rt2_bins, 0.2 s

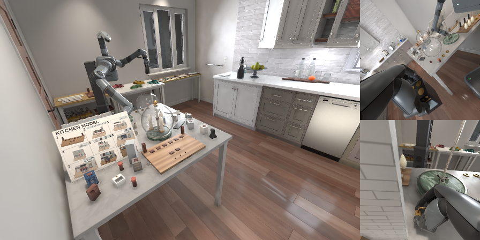R 19 -562 875, -48 -6 -87, 5 99 -9, 2, tips 17 33 123, 24 58 124, 6 44 70, -13 40 62. L 511 251 1244, 1 -1 -100, -10 99 -1, 45, tips 17 -15 124, 26 -76 125, 6 -76 125, -14 -43 57. Base. Camera 117 -1878 1524, 32 83 -45, 92 -39 -5

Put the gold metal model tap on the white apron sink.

0 128 128 133 128 128 128 255 128 128 128 128 128 128 128 128 126 128 128 127 128 128 128 128 128 128 176 127 128 128 128 128 128 128 128 128 128 128 128 128 128 128
